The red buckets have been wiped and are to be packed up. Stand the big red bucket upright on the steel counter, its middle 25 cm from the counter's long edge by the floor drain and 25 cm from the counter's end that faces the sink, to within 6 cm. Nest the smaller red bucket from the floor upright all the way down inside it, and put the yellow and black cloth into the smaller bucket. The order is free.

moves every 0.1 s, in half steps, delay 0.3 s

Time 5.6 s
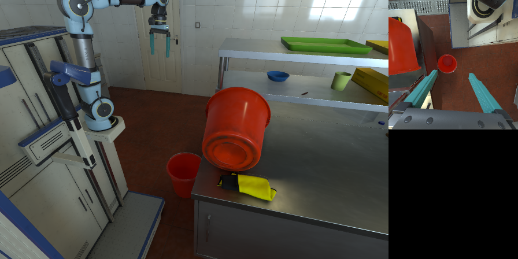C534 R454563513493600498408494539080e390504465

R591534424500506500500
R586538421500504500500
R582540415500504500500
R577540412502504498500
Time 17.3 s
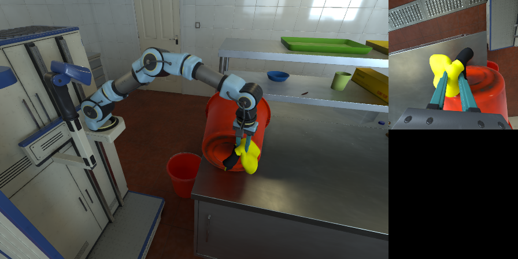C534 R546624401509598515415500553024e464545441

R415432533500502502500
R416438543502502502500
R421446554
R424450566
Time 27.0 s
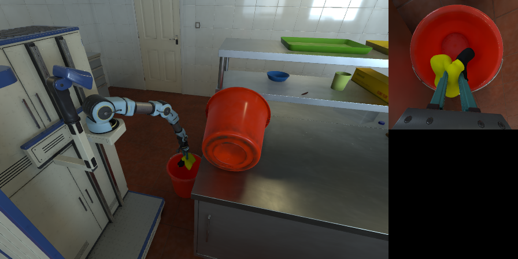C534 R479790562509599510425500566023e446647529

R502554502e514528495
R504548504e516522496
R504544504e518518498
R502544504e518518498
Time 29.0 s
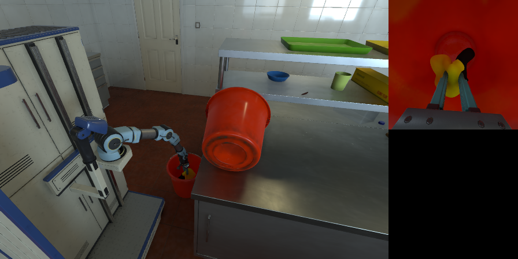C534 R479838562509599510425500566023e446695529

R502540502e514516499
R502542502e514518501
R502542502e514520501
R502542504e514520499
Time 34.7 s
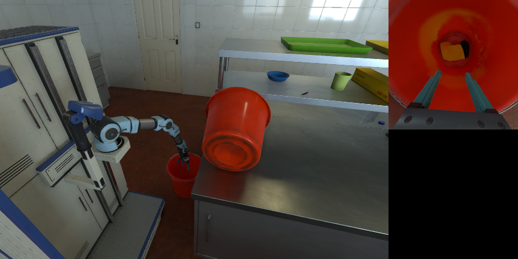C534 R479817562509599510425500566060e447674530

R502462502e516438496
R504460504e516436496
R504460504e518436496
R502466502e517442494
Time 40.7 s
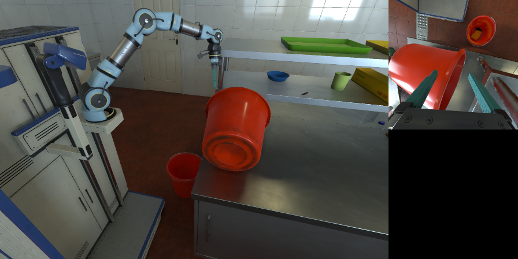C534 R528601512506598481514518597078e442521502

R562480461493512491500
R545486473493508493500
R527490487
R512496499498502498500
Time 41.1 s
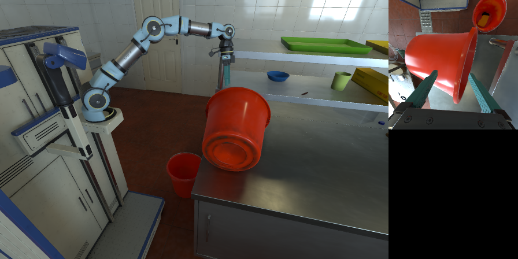C534 R544595499510596474529522593078e452529500

hold
hold
R504496504
hold
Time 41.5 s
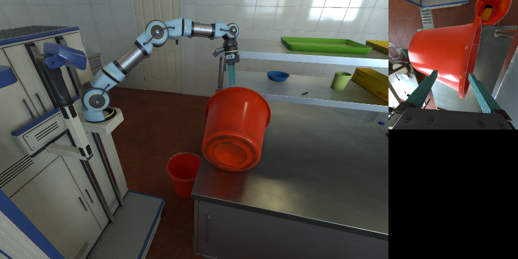C534 R548594496512595471532524592078e455532499

R505492506
R507492505
hold
hold
hold
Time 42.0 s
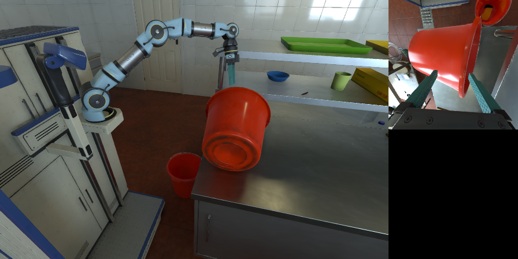C534 R549593496512595471532524592078e455532499

R506514499496502500500
R507534493494502503500
R509544491492502503500
R509544487490504503500
R507544485490504503500
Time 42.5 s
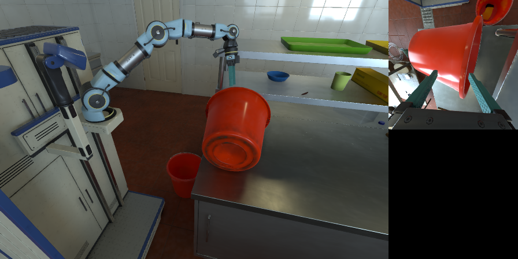C534 R549596496512595469533525591078e456533500

R505546471488504503500
R498522462486502503500
R491508451483504506500
R492496459481504506500
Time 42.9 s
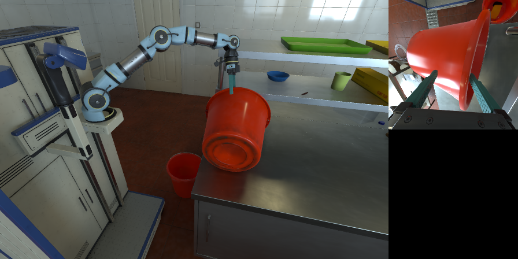C534 R550606492509592463534532588078e459538502

R493494473481506506500
R496492478479506506500
R498494480479504506500
R498492484479504506500
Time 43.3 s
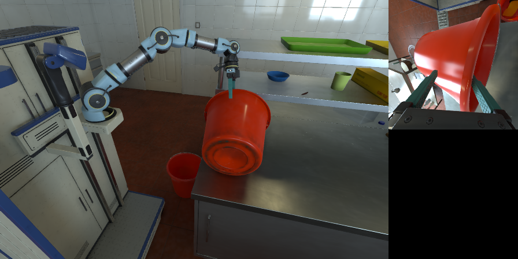C534 R547608482504587451535545582078e459540503

R499492486479506506500
R499490486477506506500
R498490484477506506500
R499492486479504506500
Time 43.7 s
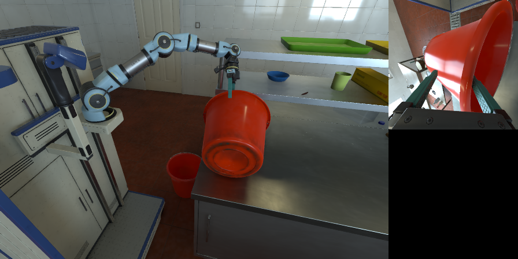C534 R546607477498578438535559573078e461545505

R501490486481504506500
R501492488484504506500
R503494490486504503500
R504496496492502503500
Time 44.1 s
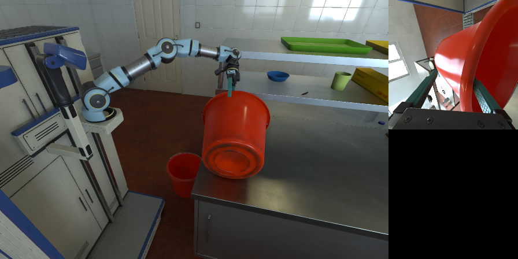C534 R545606473492567426534572561078e464553508

hold
hold
R505498506500500500460
R505498506500500500460
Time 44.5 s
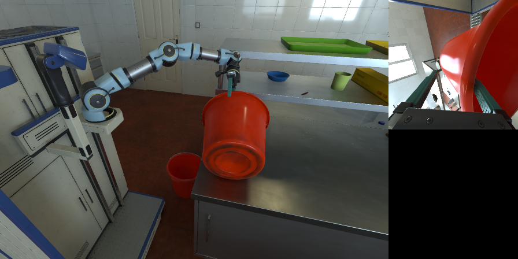C534 R544606471489561421533577555078e465557508

R507496505500500500460
hold
R506496503498500500460
R505494506500500498460
R505494506500500498460
R507494505500500500460
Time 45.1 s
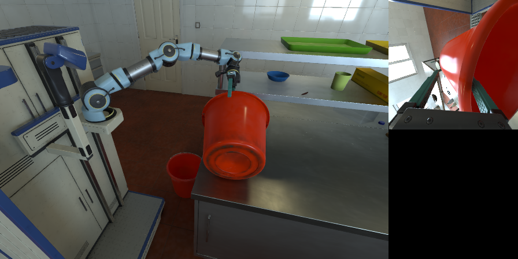C534 R544606471489561421533577555067e465557508

R507496505500500500460
hold
hold
hold
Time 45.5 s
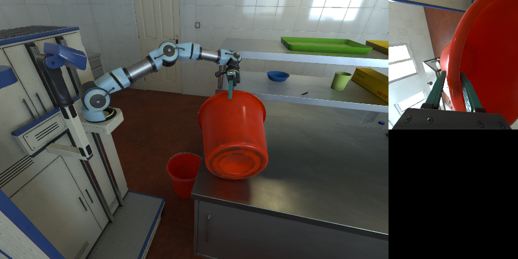C534 R544606471489560421533577554031e465557509

hold
hold
hold
R504496504
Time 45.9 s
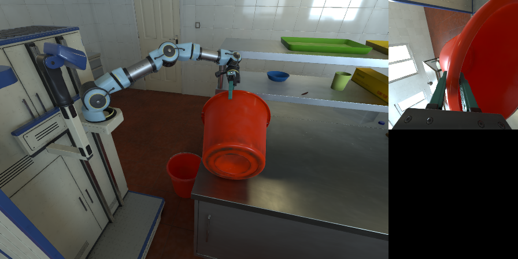C534 R544606471489560421533577554025e465557509

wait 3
R503490490506502499500
R499482474510502499500
R495474456516500496500
R493470448518500496500
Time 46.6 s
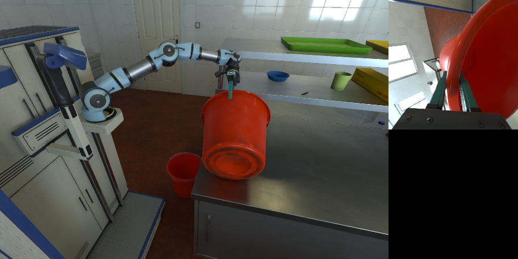C534 R544606471490560421533577554025e465557509

R489466435520502496500
R488466427522502496500
R490464421524504496500
R492468420524506498500
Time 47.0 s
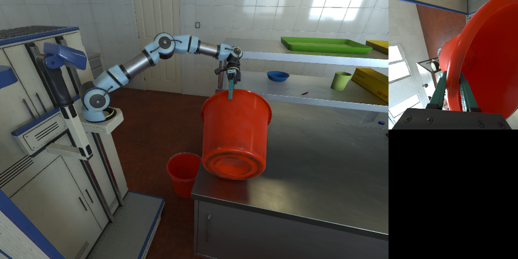C534 R542601462491568428534570562025e462544504

R494470422524506498500
R496472420524504498500
R497476418524504500500
R497480418524506501500
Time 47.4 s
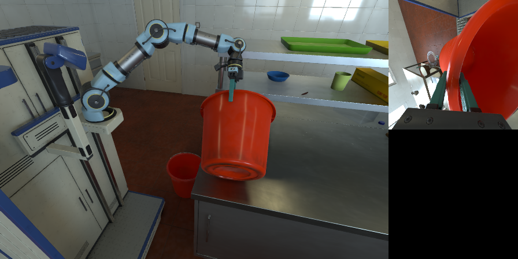C534 R540595444491581442537557573025e458531491

R502484419526506501500
R506486427528508499500
R514488442530508497500
R522488462530508495500
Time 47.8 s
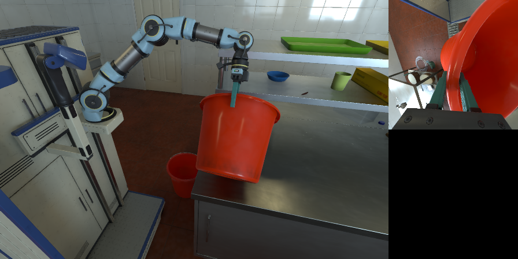C534 R539592425489590459540542581026e459526475

R526492481531508493500
R523496492533508491500
R521502504533508489500
R520506514531510487500
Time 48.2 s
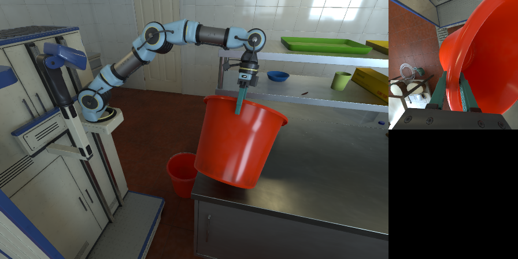C534 R542590411488597480545524586026e465531457

R517512524529510485500
R508520523525512485500
R505528530526512483500
R503534530528512483500
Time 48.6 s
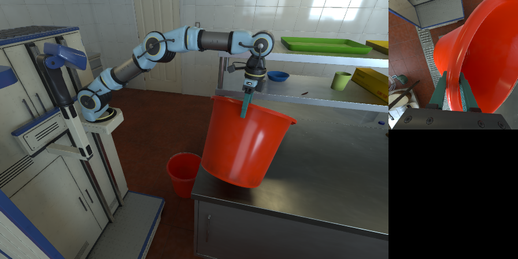C534 R548592411496600504552499585026e467535445

R497542526528510483500
R492552521526510483500
R485562512524508483500
R480568502525506485500
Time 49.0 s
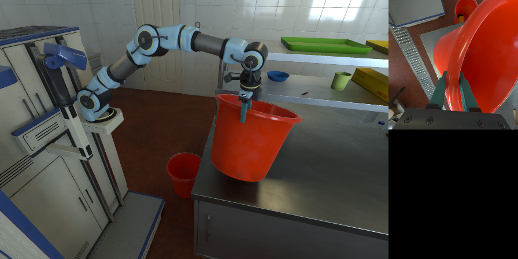C534 R549600416510597522558477578026e461529443

R477560492521502488500
R481546488517500490500
R487532493513500493500
R492522499512502497500
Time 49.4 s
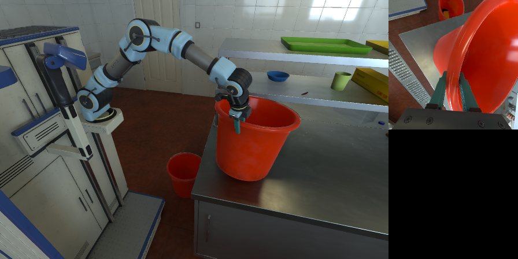C534 R547614417524590535559458569026e456524439

R494510505
hold
R498502504
hold
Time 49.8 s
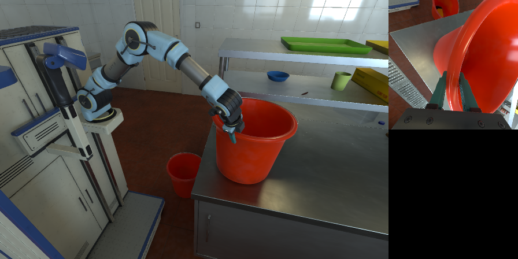C534 R544623415529586542556449565026e455525433

R496492502502500500500
R496492504
hold
hold
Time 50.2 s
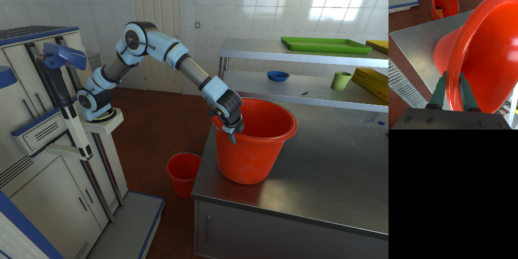C534 R544623415529586542556449565026e456526432

hold
R501498506502500498526
hold
hold
hold
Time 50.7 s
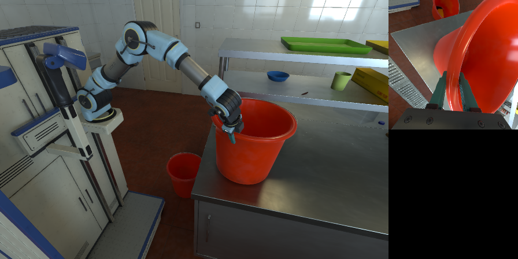C534 R544623415529586541556450566026e455525433

hold
hold
R498494500500500502504
R493484493502500504500
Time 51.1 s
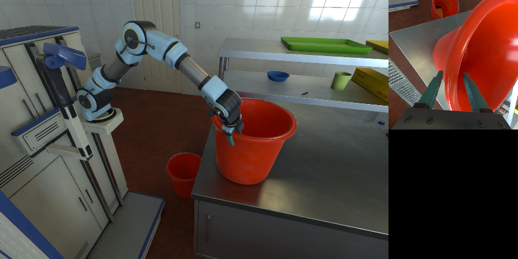C534 R544623415530586542556449565052e455525433

R488468485502500502512
R481446476
R477430470500500500508
R475428468
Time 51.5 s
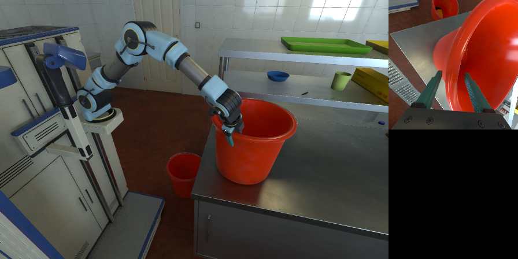C534 R543622414528586543556449565056e455525432

R477432472500500502509
R482448480
R489468487
R496484496
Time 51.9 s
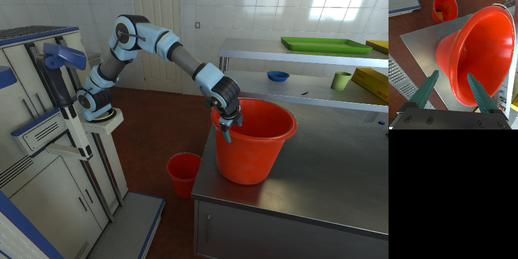C534 R539608407529586543556449564071e449520431

hold
hold
hold
hold
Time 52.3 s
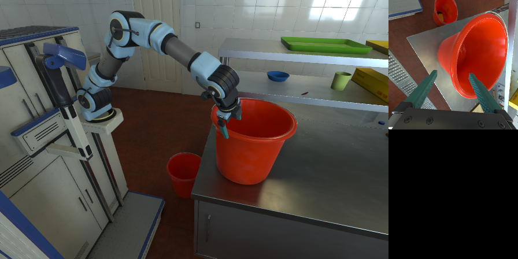C534 R536601403528586543557449564080e447518430

hold
R499500506
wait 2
R484486524498498502500
R469476545496498504500
R456468563495498507500
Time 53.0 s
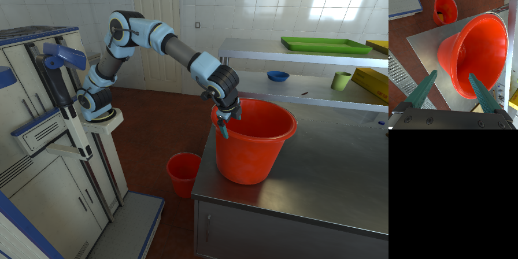C534 R536601403528586543557449565080e447518430

R447466574493496511500
R442464584491498511500
R441466587489498509500
R443470586489498509500
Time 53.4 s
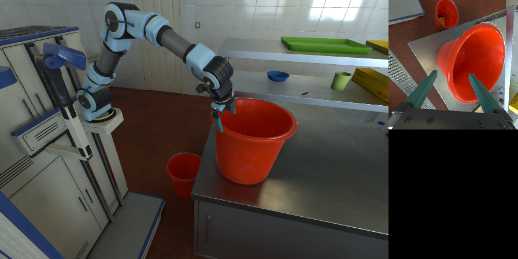C534 R530597411525587542557452566080e441512436

R445474588489500509500
R443480590487502507500
R445488592487502507500
R447496594486502505500
